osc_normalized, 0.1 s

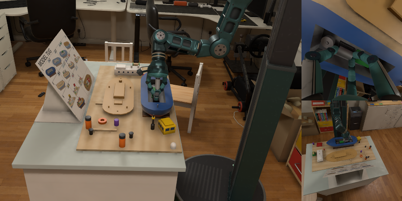R 376 152 73, 1 -2 -100, 31 -95 2, 29, tips 0 -46 153, 10 6 153, -9 5 153. Base. Camera 105 1292 716, 21 -84 -51, -96 -28 6

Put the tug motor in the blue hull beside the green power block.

[0.003, -0.002, -0.014, 0.008, -0.004, -0.001, 0.82, 0.000, 0.000, 0.000, 0.000, 0.000, 0.000, 0.000, 0.000, 0.000, 0.000, 0.000, 0.000]
